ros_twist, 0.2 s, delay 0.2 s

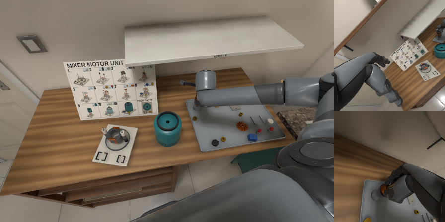R 561 -361 1009, 0 0 -100, 76 -66 0, 12, tips 16 32 123, 25 61 125, 6 60 124, -13 41 57. L 391 327 1486, 0 1 -100, -94 35 0, 96, tips 17 13 122, 29 -106 123, 6 -107 125, -18 -107 121. Base. Head -20 54. Camera 121 -26 1590, 56 -20 -81, -34 -94 0

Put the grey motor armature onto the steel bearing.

right_twist: {linear: {x: -0.020, y: 0.217, z: 0.072}, angular: {x: 0.01, y: -0.01, z: 0.04}}
right_gripper: {position: 0.001}
right_thumb: {thumb_x: 0.000, thumb_y: 0.000, thumb_z: 0.000}
right_index: {index_x: 0.000, index_y: 0.000, index_z: 0.000}
right_middle: {middle_x: 0.000, middle_y: 0.000, middle_z: 0.000}
right_ring: {ring_x: 0.000, ring_y: 0.000, ring_z: 0.000}
left_twist: {linear: {x: 0.000, y: 0.000, z: 0.000}, angular: {x: 0.00, y: 0.00, z: 0.00}}
left_gripper: {position: 0.096}
left_thumb: {thumb_x: 0.000, thumb_y: 0.000, thumb_z: 0.000}
left_index: {index_x: 0.000, index_y: 0.000, index_z: 0.000}
left_middle: {middle_x: 0.000, middle_y: 0.000, middle_z: 0.000}
left_ring: {ring_x: 0.000, ring_y: 0.000, ring_z: 0.000}
cmd_vel: {linear: {x: 0.000, y: 0.000}, angular: {z: 0.00}}
head: {pan: 0.00, tilt: 0.00}
